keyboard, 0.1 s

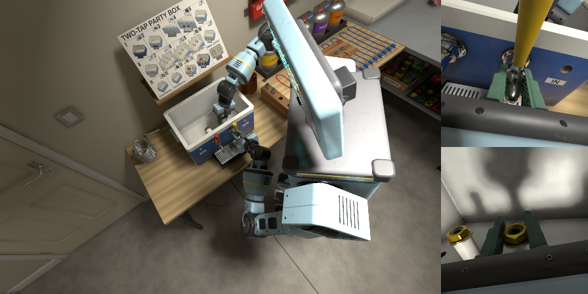R -141 933 664, -25 96 -16, 80 29 52, 30. L -65 916 558, -53 36 77, 83 2 56, 23. Base. Camera 1079, -14 87 46, 99 16 0

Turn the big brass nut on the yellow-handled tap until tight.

R> f1 i2 l3 x30 L> x23
